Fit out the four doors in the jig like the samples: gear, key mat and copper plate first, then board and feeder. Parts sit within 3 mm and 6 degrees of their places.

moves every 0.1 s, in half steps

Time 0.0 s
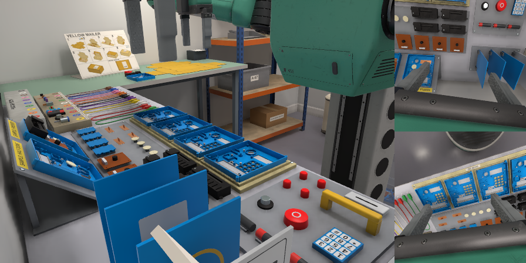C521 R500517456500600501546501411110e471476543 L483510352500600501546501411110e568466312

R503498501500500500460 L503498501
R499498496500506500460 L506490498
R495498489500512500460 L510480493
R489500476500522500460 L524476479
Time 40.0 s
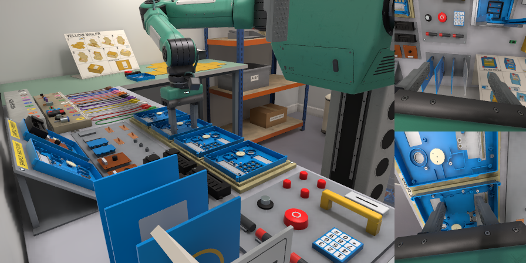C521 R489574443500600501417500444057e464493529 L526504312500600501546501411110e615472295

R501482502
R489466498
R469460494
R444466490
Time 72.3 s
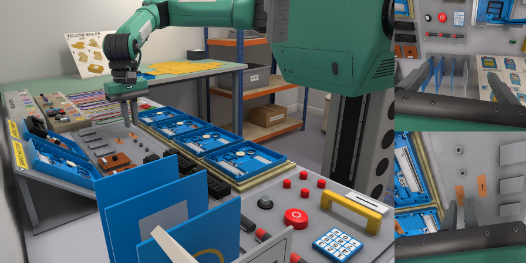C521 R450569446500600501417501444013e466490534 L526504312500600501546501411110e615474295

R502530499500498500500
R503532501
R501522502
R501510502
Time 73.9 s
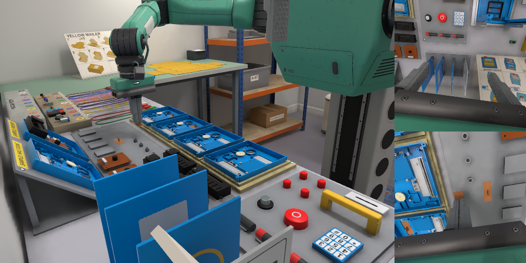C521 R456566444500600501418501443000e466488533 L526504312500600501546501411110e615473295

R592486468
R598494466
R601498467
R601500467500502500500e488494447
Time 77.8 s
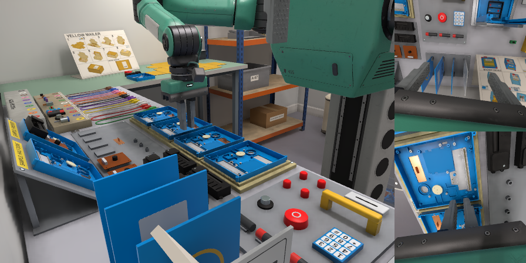C521 R489565428500600501417501444013e462487513 L526505312500600501546501411110e615474295

R397498520
R398500522
R398500522e504498524
R400498520501498502500
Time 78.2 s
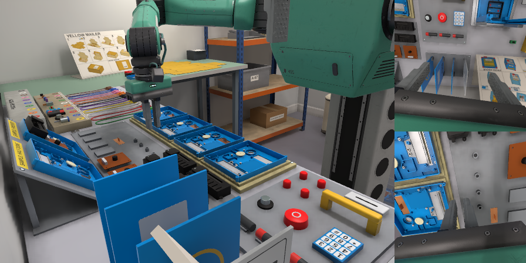C521 R466566432500600501418501443013e463488522 L526504312500600501546501411110e615474295

R402498519
R412504517
R427508514
R452512511
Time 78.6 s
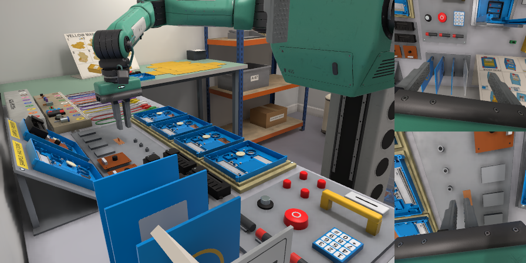C521 R446567435500600501418501442013e463489524 L526505312500600501546501411110e615474295

R473514507
R488510504
hold
hold
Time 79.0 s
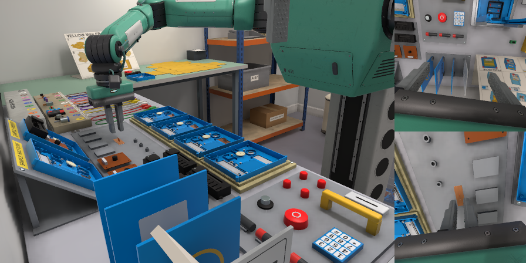C521 R442569436499600501418500442013e463491524 L526504312500600501546501411110e615474295

hold
hold
R504516502499498498500
R504530502
R503530501
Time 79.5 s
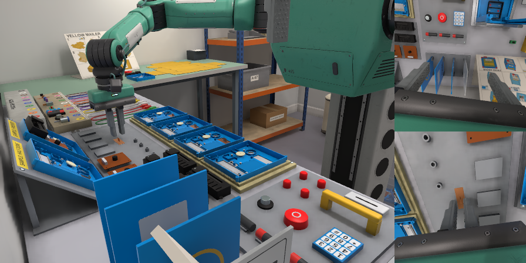C521 R443571436500600501419501441013e463492523 L526504312500600501546501411110e615474295

R501522502
R501512502
hold
hold
R501498502500500500487
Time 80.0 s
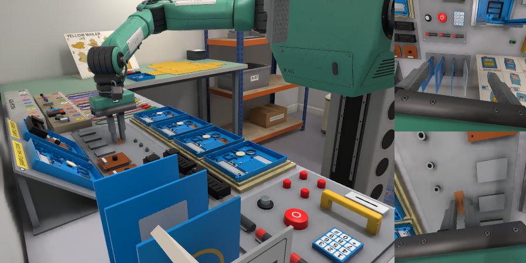C521 R443576436500600501419501441013e463494523 L526504312500600501546501411110e615474295

hold
hold
hold
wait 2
R501496502
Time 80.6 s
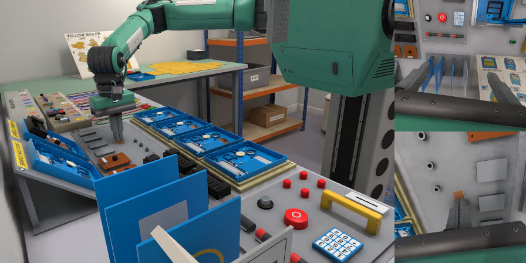C521 R443576436500600501419501441000e463494523 L526504312500600501546501411110e615474295

R501484502
R504470499
R515458494
R531450488e500470493
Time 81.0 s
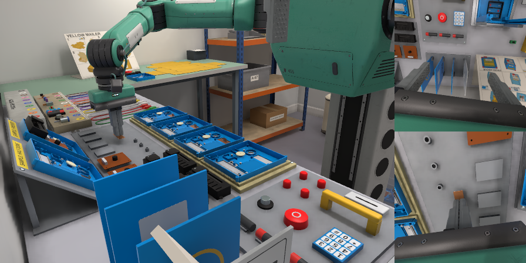C521 R444570435500600501419501441000e463492523 L526504312500600501546501411110e615474295

R559462476e497478482
R583476465e496484473
R592492461e494494467
R592496461500502500500
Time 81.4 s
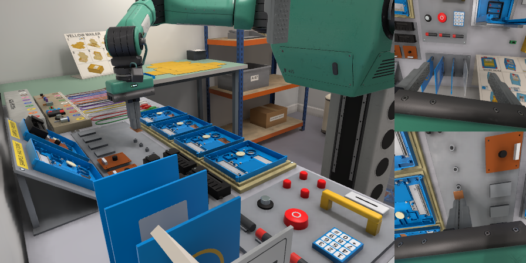C521 R460565428500600501419501441000e462487519 L526505312500600501546501411110e615474295

R592498461
R594498460
R594498460
R594500460
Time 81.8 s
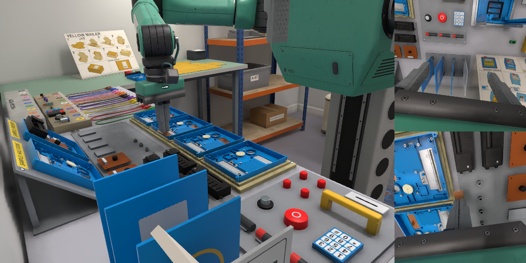C521 R477564421500600501418501442000e461487507 L526504312500600501546501411110e615473295

R594500460e499496432
R594498460500502500500
R592498461
R595498461
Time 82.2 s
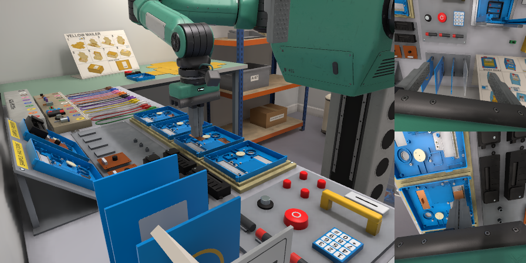C521 R500565410499600502418500443000e462487491 L526505312500600501546501411110e615473295

R593498462
R592498461
R592500461
R590502462499502498500
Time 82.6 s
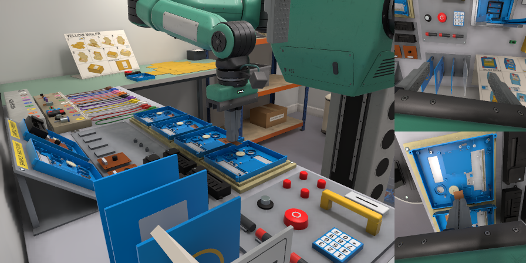C521 R520565401499600502418500443000e466488472 L526505312500600501546501411110e615473295

R578512468
R563520476
R539524486e517512461
R517524496
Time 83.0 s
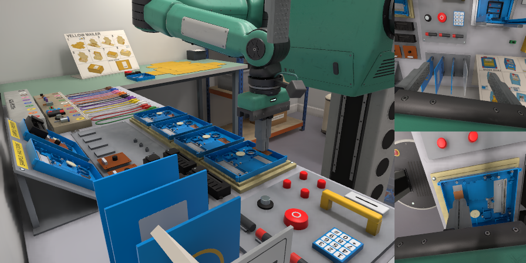C521 R534569395499600501418500443000e471491459 L526505312500600501546501411110e615473295

R504516499
R501504502
hold
hold
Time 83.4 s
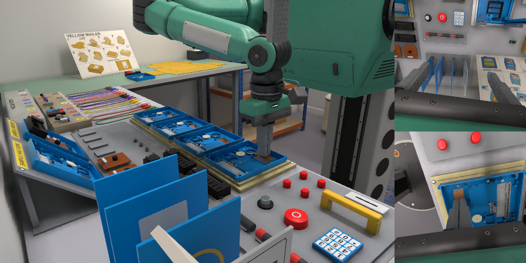C521 R534571395500600501417500444000e472492458 L526504312500600501546501411110e615474295

R501504502
R499510503
R499510503
R499508503
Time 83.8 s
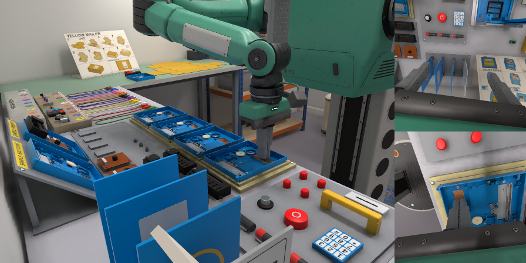C521 R534573395500600501417500443000e472493458 L526505312500600501546501411110e615474295

hold
R502502503
hold
hold
